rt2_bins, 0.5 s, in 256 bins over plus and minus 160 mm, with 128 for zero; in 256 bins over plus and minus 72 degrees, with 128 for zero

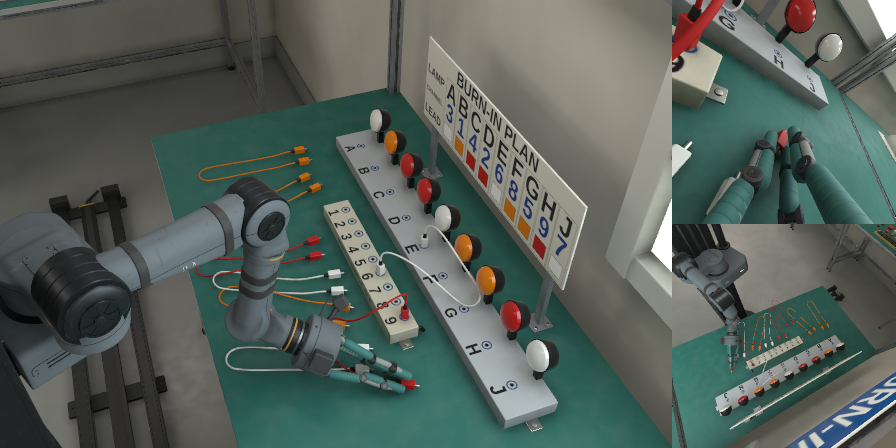R 474 -387 820, 54 -73 -41, 24 -33 91, 17. Base. Camera -146 -888 1945, 50 54 -68, 72 -69 -2

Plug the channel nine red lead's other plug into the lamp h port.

0 131 128 148 121 136 134 239 128 128 128
